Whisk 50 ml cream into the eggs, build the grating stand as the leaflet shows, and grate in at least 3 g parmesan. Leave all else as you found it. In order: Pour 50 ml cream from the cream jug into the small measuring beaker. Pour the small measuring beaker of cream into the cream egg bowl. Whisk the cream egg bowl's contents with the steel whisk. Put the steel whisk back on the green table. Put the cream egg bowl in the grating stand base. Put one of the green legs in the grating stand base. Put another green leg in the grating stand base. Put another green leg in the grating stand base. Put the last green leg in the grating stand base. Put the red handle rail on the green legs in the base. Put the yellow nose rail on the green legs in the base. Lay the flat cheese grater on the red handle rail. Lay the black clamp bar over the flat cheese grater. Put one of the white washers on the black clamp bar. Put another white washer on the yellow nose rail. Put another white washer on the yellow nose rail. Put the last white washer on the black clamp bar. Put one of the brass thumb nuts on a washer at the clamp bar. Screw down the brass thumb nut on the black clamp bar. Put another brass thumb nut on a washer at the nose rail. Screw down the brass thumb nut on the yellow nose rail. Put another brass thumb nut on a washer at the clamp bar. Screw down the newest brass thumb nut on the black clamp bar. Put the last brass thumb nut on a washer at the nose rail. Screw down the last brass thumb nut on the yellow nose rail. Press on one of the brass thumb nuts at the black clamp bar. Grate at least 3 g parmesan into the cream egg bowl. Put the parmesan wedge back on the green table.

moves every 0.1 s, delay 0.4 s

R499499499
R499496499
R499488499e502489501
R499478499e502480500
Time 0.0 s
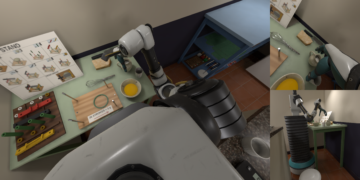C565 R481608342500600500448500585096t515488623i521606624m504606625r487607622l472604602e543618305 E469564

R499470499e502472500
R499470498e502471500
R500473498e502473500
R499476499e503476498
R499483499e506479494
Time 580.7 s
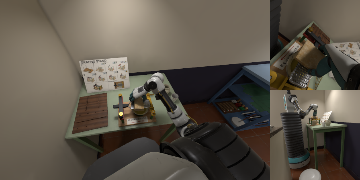C549 R510638343499600508401500484062t516508624i520584625m504584625r487583622l472581610e571623287 E474549

R456502494
R498502500
R541503506
R562503508
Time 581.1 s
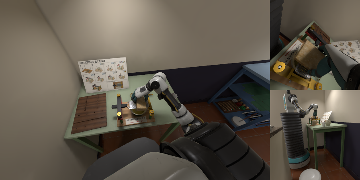C549 R507638343498600508401500484062t515507624i520583625m504583625r487582622l472581610e574620287 E474549

R543503504
R499503499
R458504493
R437503491
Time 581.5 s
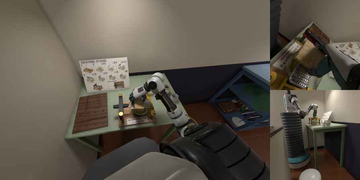C549 R510638343499600508401500484062t516508624i520585625m503584625r487583622l472581610e571623286 E474549

R456502493
R499502500
R541503506
R562503508
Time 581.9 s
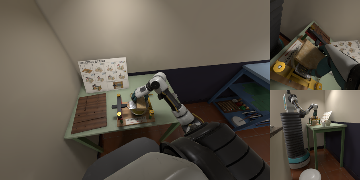C549 R507638343498600508401500484062t516507624i520584625m503584625r487582622l472581610e574620287 E474549

R542503504
R499504498
R458504493
R437503491
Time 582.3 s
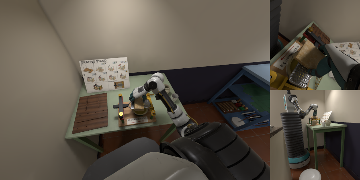C549 R512638344498600508401500484062t516508624i520585625m503584625r487583622l472581610e581617287 E474549

R457502494
R500502500
R541503506
R562503508
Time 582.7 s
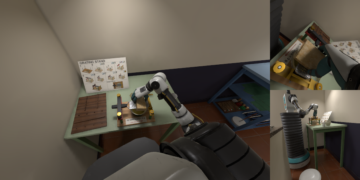C549 R504638343498600508401500484062t516507624i520584625m503583625r487582622l472581610e564625286 E474549

R542503504
R500504498
R458504493
R437503491
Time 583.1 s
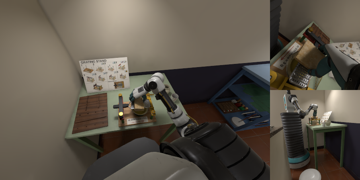C549 R512638344498600508401500484062t516508624i520585625m503584625r487583622l472581610e581617287 E474549

R456502494
R499503500
R541503506
R562503508
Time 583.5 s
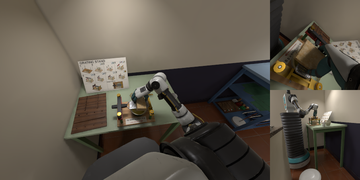C549 R504638343498600508401500484062t516507624i520584625m503583625r487582622l472581610e564625286 E474549

R542503504
R499504498
R458504493
R438503491
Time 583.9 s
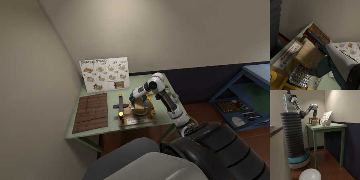C549 R510638343498600508401500484062t516508624i520585625m503584625r487583622l472581610e572623287 E474549

R456502494
R499503500
R541503506
R562503508
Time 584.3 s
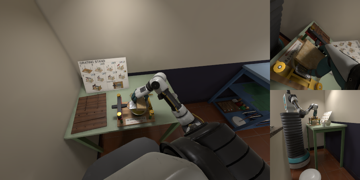C549 R504638343498600508401500484062t516507624i520584625m503583625r487582622l472581610e564625286 E474549

R543503505
R500504499t502541491i500476497m502487498r500494499
R458504493
R438503490
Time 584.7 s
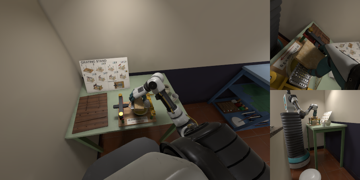C549 R513638344498600508401500484062t516508624i520585625m503584625r487583622l472581610e581617287 E474549

Rt502543491i500478497m500489499
R499503500
R541503506
R562503508
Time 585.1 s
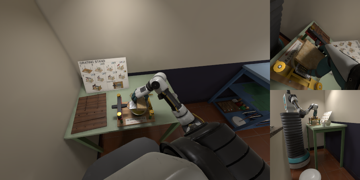C549 R504638343498600508401500484062t516506624i520583625m505583625r487582622l472581610e564625286 E474549

R542504505
R499504499
R458504493
R438503490
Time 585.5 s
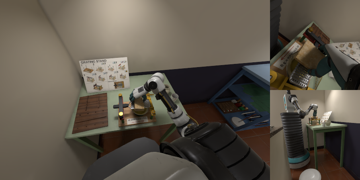C549 R510638343498600508401500484062t516508624i520585625m504584626r487583622l472581610e572623287 E474549

hold
R499503500
R541503506
R562503509
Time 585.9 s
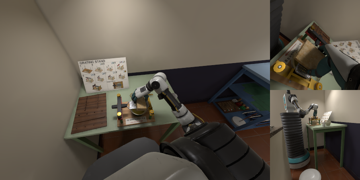C549 R504638343498600508401500484062t516507624i520584625m504583625r487582621l472581610e564625286 E474549

R543503505
R500504499
R458504493
R437503490
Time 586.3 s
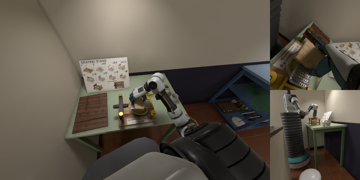C549 R513638344498600508401500484062t516508624i520584625m504584626r487583622l472581610e581617287 E474549

R456502493
R499503500
R541503506
R562504508
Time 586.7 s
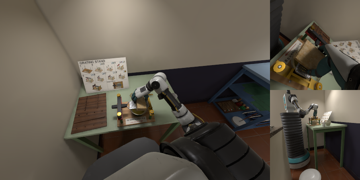C549 R504638343498600508401500484062t516507624i520584625m504583625r487582621l472581610e564625286 E474549

R542504504
R499504499
R458504494
R438503491
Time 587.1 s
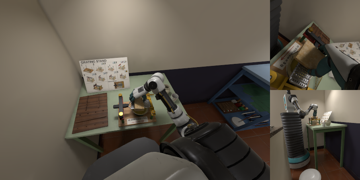C549 R513638344498600508401499484062t516508624i520584625m504584626r487583622l472581610e581617287 E474549

R445503492
R468503495
hold
hold
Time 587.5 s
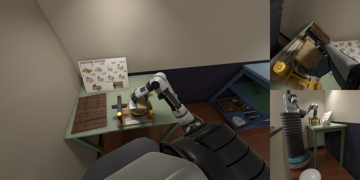C549 R507638343498600508401500484062t516507624i520584625m504583625r487582621l472581610e574620287 E474549

R501503499
R503503499
R521503502
R542503505
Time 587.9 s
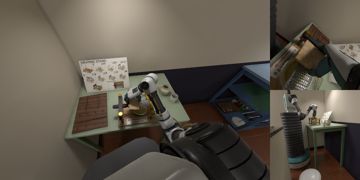C549 R498638342498600508401500484062t516507624i520584625m504583626r487582621l472581610e553629284 E474549

R559503508
R555503507
R520504502
R477504496
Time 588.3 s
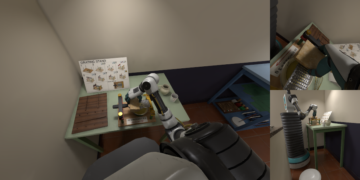C549 R505638342498600508401500484062t516508624i520584625m504584626r487583622l472581610e566625286 E474549

R446503491
R441503491
R476502497
R521503503
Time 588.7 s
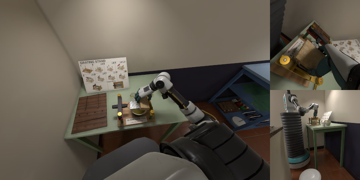C549 R512638344498600508401499484062t516507624i520584625m504583626r487582621l472581610e579617288 E474549

R555503508
R559503507
R522504502
R478504496
